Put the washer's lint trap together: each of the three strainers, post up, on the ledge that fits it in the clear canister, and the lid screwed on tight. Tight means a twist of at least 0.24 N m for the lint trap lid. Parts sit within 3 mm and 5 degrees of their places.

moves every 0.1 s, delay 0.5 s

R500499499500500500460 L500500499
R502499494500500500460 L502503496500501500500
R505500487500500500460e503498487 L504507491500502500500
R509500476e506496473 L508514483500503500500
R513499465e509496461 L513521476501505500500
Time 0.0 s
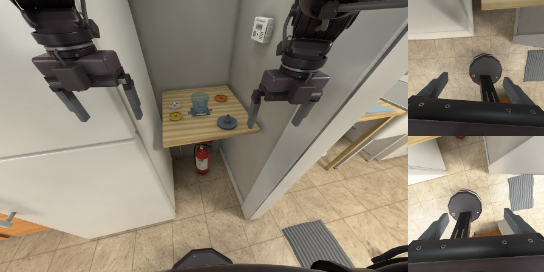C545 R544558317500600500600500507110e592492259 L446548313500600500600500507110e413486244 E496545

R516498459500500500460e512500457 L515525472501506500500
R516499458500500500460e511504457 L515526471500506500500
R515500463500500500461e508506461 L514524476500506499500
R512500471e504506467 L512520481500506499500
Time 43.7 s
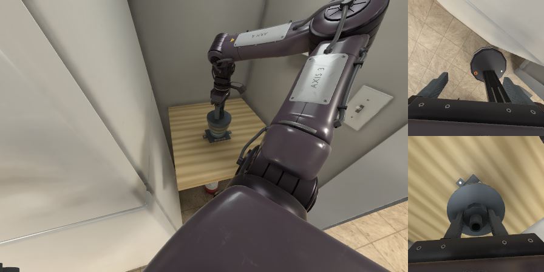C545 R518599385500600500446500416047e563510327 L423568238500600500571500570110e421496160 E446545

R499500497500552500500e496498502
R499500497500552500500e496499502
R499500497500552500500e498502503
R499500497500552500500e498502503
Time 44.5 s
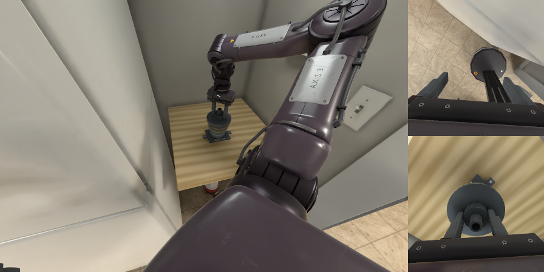C545 R518600385500600500417500556047e563510327 L423568238500600500571500570110e420496160 E446545

R499501498500552500500e497499502
R499501498500552500500e499502502
R499501498500552500500e499501501
R499501498500552500500e499501501
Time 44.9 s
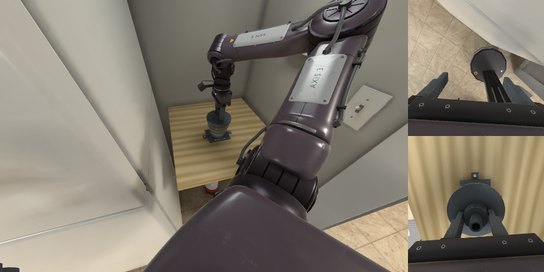C545 R518600385500600500481500598047e562511328 L423568238500600500571500570110e420496160 E446545

R499501498500552501500e499500501
R499501498500552501500
R499501498500548501500
R499501498500530501500
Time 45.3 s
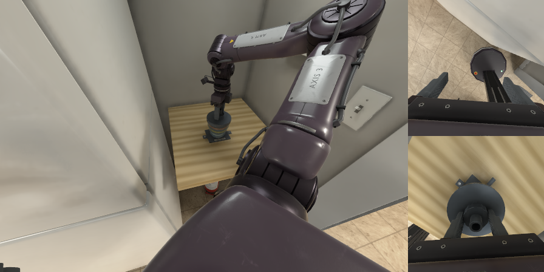C545 R518600385500600500557500582047e563511328 L423568238500600500571500570110e420496161 E446545

hold
hold
hold
R500499498500500500500
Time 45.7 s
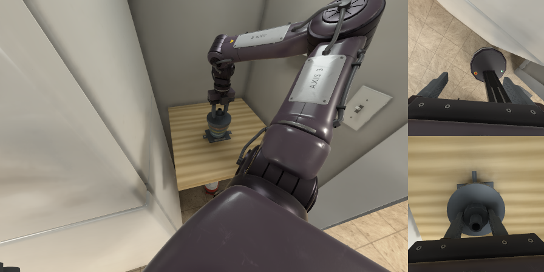C545 R518600385500600500599500517047e563512328 L423568238500600500571500570110e421496161 E446545

hold
hold
hold
hold
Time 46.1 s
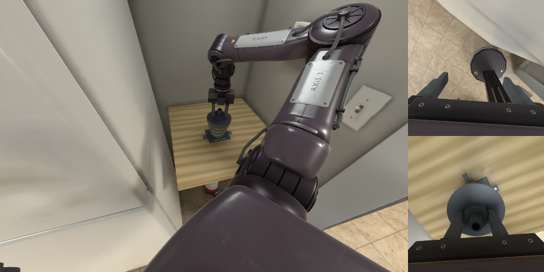C545 R518600385500600500600500490047e565514329 L423568238500600500571500570110e420496161 E446545

hold
hold
hold
R500499498500500500515
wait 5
R501499499500495500500
R501500499500474501500e492489497
R500500498500455501500
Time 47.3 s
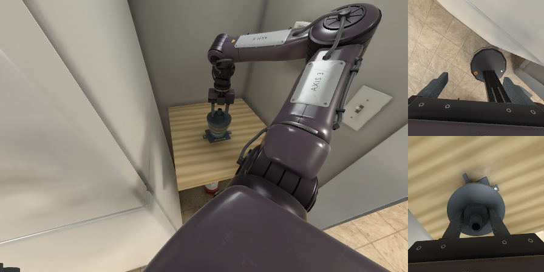C545 R518600385500600500600500490058e565514329 L423568238500600500571500570110e421496161 E446545

R500499497500447500500
R500499498501445500500e487485495
R500499499501445500500
R500499499500446500500
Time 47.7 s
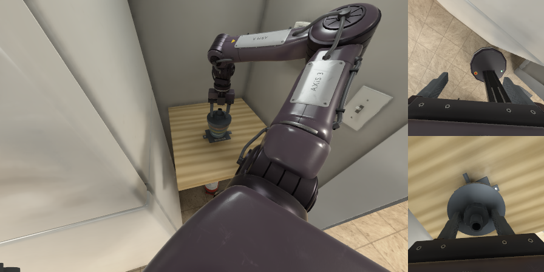C545 R518600385500600499600500493062e565514329 L423568238500600500571500570110e421496161 E446545

R501499499500446500500
R501499499500445500500e496497499
R501498498500445500500e499500501
R501498498500446500500e499500500
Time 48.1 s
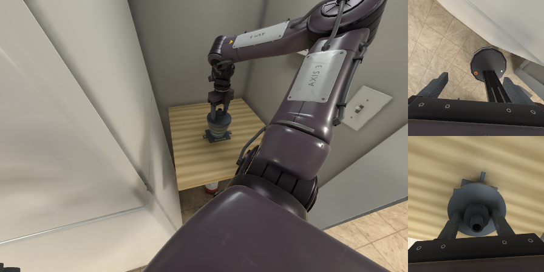C545 R518601385500600499577500563062e560507326 L423568238500600500571500570110e421496161 E446545

R501499498501446500500e500501501
R500499498500446500500e501503502
R500499499500445500500e498500501
R500499499500445500500e498499501
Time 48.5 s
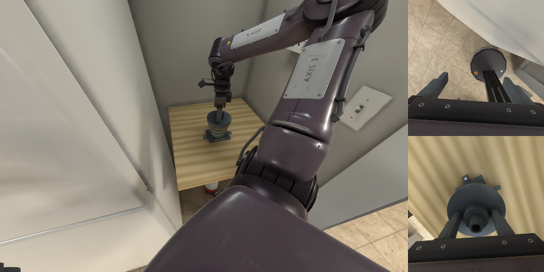C545 R518601385501600499505501600062e557503325 L423568238500600500571500570110e421496161 E446545

R501499499500445500500e501501501
R501499498500446500500e499500500
R500499499500446500500e499500500
R500498499500451500500
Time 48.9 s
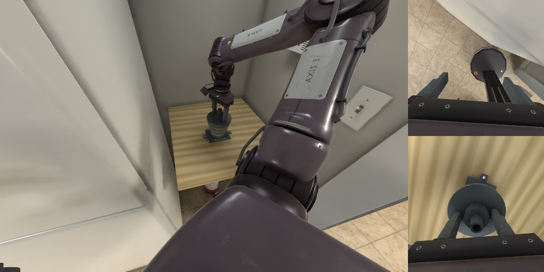C545 R518600385501600500430501571062e557503324 L423568238500600500571500570110e421496161 E446545

R500499498500470500500
hold
hold
hold
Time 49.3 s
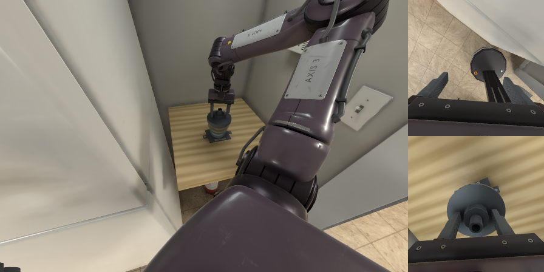C545 R518600385501600500400501496062e557503324 L423568238500600500571500570110e421496161 E446545

R501499499500500501460
R501499499500500501460
R500498499500500500460
R500499498
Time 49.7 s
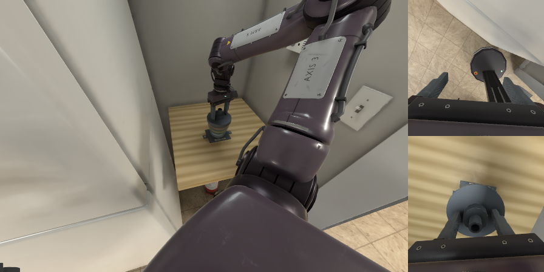C545 R518600385501600500413501451062e556502324 L423568238500600500571500570110e421496161 E446545

R500499498501500500460
R500499498500500500460
R500499498500505500490
R500499498501523500490
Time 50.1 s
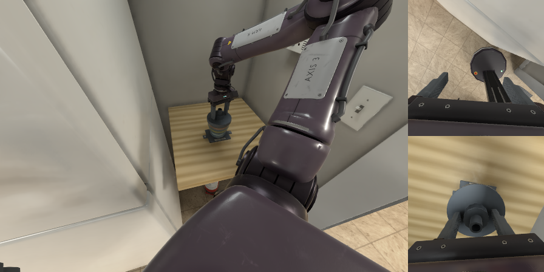C545 R518600385500600500413500451062e556502323 L423568238500600500571500570110e421496161 E446545

R500499498501541500490
R500499498500548500500
R500499498500549500500
R500499498500549500500
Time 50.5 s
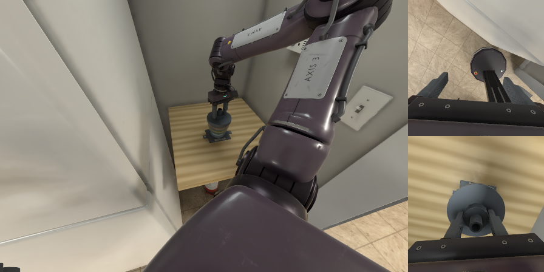C545 R518600385500600500413500451046e556502323 L423568238500600500571500570110e421496161 E446545

R500499498500550500500
R500499498500549500500e504509506
R500499498500549500500e499502503
R500499498500549499500e498501502
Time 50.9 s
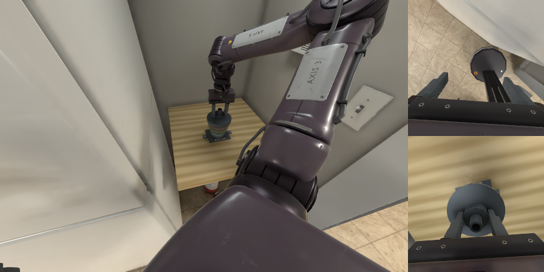C545 R518600385500600500400500500046e559505325 L423568238500600500571500570110e421496160 E446545

R500499498500549499500e498501502
R500499498500549500500e498501502
R500499498500549500500e497499501
R500499498500549500500e496497500
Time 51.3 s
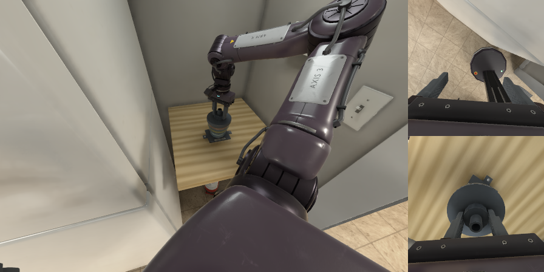C545 R518601385500600500427500568046e563511328 L423568238500600500571500570110e421496160 E446545

R500499498500549500500e498500502
R500499498500549500500e498501502
R500499498499549500500e499502502
R500499498499550500500e498500501
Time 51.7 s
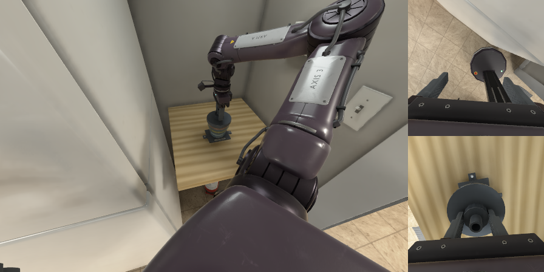C545 R518601385500600500493500600046e563511328 L423568238500600500571500570110e420496160 E446545

R500499498499549500500e499501502
R500499498500549500500
R500499498500545500500e502507504
R500499498500526500500
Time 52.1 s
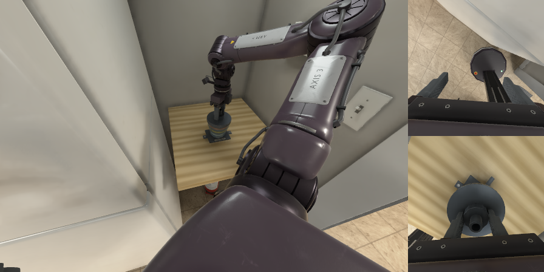C545 R518601385500600500562500578046e563511328 L423568238500600500571500570110e420496160 E446545

R500499498500509500500
hold
hold
R500499498500499500516
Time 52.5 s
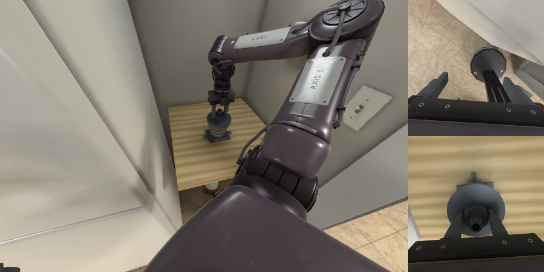C545 R518601385500600500599500514046e564513328 L423568238500600500571500570110e421496161 E446545

hold
hold
hold
hold
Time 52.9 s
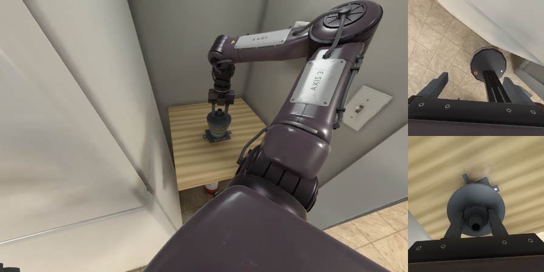C545 R518601385500600500600500490046e564513329 L423568238500600500571500570110e421496160 E446545

hold
R501499498500495500500
R501499498500475500500e493492498
R501499498500455500500
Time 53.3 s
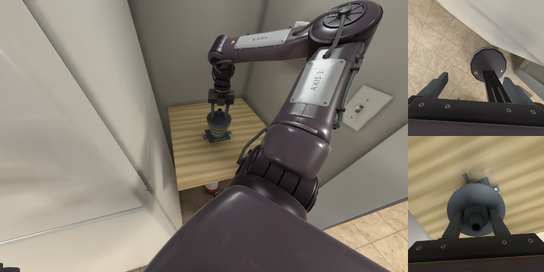C545 R518601385500600500600500491059e564513329 L423568238500600500571500570110e421496161 E446545

R500499498500447500500
R500498498500446500500e487485495
R501499498500446500500
R500499499500446500500
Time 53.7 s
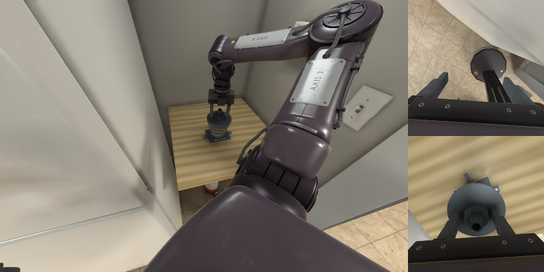C545 R518601385500600500600500499062e564513329 L423568238500600500571500570110e421496161 E446545

R500499499500446500500
R500498499500446500500e495496499
R501499498500445500500e500500501
R501499498500446501500e500501501
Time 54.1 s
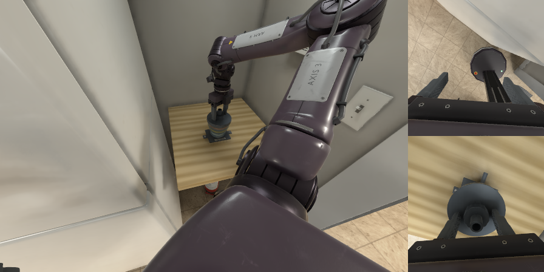C545 R518601385500600499571500571062e560507326 L423568238500600500571500570110e421496161 E446545

R501499499500446500500e499500501
R500499499500445500500e498500501
R500499498500446500500e499500501
R500499498501446500500e500501500
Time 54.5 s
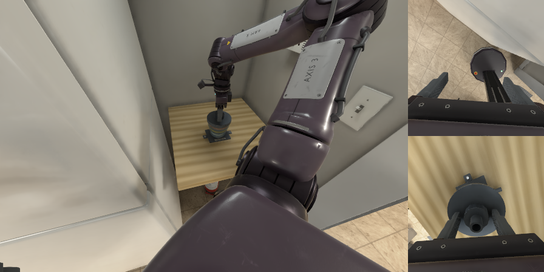C545 R518601385501600499495501600062e556503324 L423568238500600500571500570110e421496161 E446545

R500499499501445500500e500500500
R501499499500446500500e499500501
R501498499500446500500e500500501
R500499498500446500500e500501501
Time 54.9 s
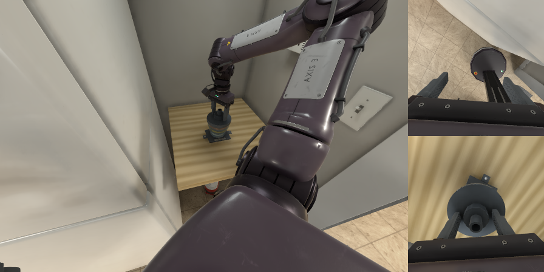C545 R518601385501600499417501556062e556503324 L423568238500600500571500570110e421496161 E446545

R500499498500446500500e500501501
R500499498500450500500
R501499499500471500500e497498500
R500499498500491500500
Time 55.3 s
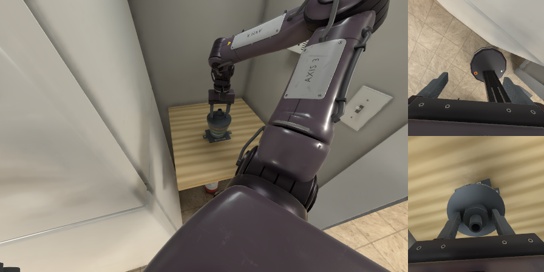C545 R518601385501600500401501487062e557503324 L423568238500600500571500570110e421496161 E446545

hold
hold
R501499499500500500460
R501499499500500500460
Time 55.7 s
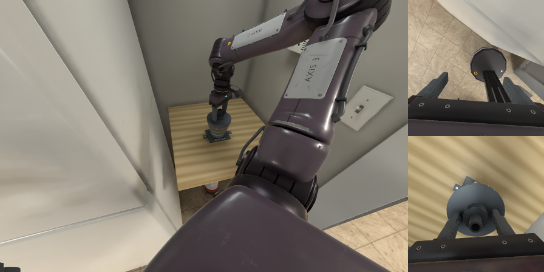C545 R518601385500600500437501423062e556502324 L423568238500600500571500570110e421496161 E446545

R500499498500500500460
R500499498
R500499498500500500460
R500499498500500500490
R500499498500505500490
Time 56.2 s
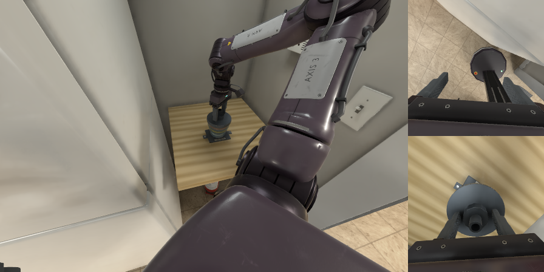C545 R518601385500600500439500421062e556502324 L423568238500600500571500570110e421496161 E446545

R500499498500522500490
R500499498500540500500
R500499498500547500500
R500499498500548500500
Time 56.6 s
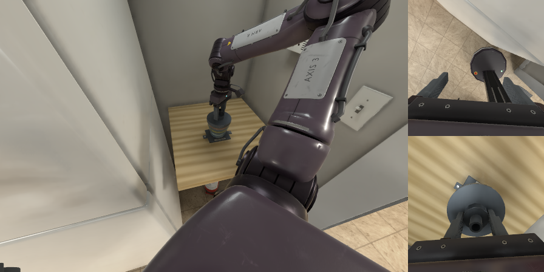C545 R518601385500600500439500421046e556502324 L423568238500600500571500570110e421496161 E446545

R500499498500548500500
R500499498500548500500
R500499498500548500500e504508504
R500499498500548500500e499502502
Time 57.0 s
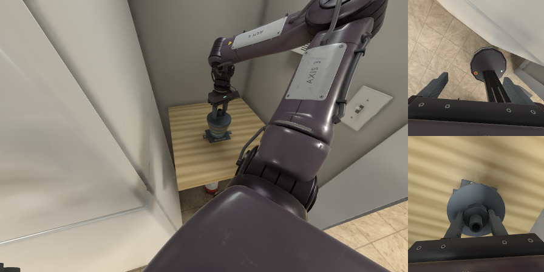C545 R518601385500600500408501460046e560506326 L423568238500600500571500570110e421496160 E446545

R500499498500548500500e499501502
R500499498500547500500e498500501
R500499498500548500500e498500501
R500499498500548500500e498500501
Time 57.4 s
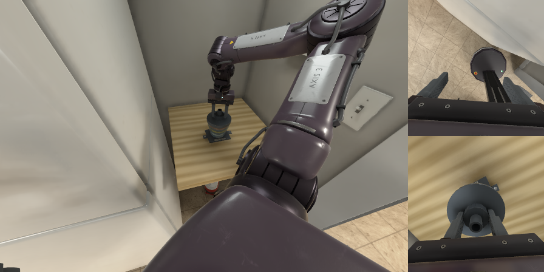C545 R518601385500600500403500523046e563511328 L423568238500600500571500570110e421496160 E446545

R500499498500548500500e499501502
R500499498500548500500e498500502
R500499498500548500500e499501502
R500499498500548500500e498501501
